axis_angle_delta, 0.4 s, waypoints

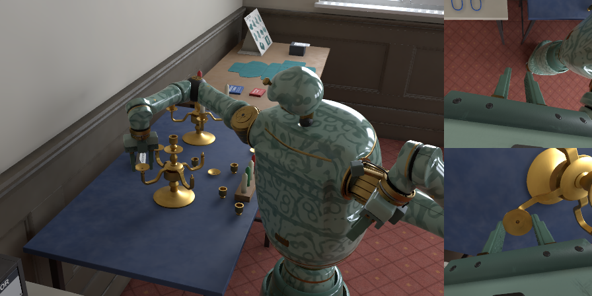R 366 -486 169, -2 -2 -100, -93 38 1, 49. L 334 351 383, 14 -41 -90, -94 -34 1, 26. Base. Camera 1095 808 985, -57 -69 -45, -78 63 3

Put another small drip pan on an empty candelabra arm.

right position: 0.0 0.1 -0.4; gripper: 3.9
left position: 0.0 0.0 0.0
base: 0.0 0.0 0.0
